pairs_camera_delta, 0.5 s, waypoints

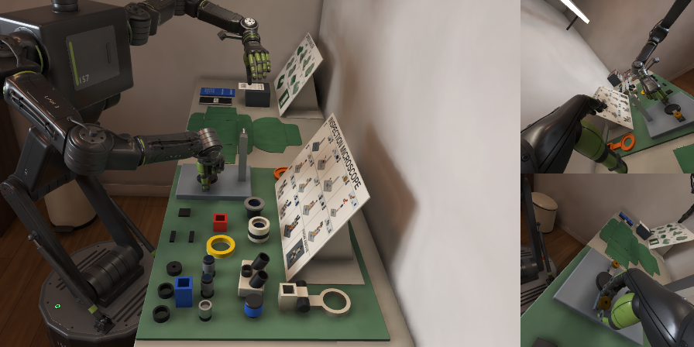R -165 26 1275, -7 83 55, 0 -55 83, 20, tips 14 29 125, 24 64 126, 7 65 126, -10 41 65, -22 39 59. L -25 -321 1429, 5 100 6, -21 -5 98, 96, tips 15 12 123, 21 -106 124, 4 -106 125, -13 -107 122, -28 -104 102. Base. Camera 778, 6 -84 -54

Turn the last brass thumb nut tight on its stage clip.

R: position x=+0 y=+1 z=+0 rotation rx=-3.1 ry=+29.1 rz=+19.1 grip=-17 thumb thumb_x=+3 thumb_y=+23 thumb_z=-8 index index_x=-2 index_y=-13 index_z=-4 middle middle_x=-1 middle_y=-10 middle_z=-5 ring ring_x=+0 ring_y=+0 ring_z=-4 little little_x=+1 little_y=+1 little_z=-4 | L: position x=+0 y=-1 z=+0 rotation rx=-0.3 ry=+0.3 rz=+0.0 | base forward=+0 left=+0 turn_left=+0.0
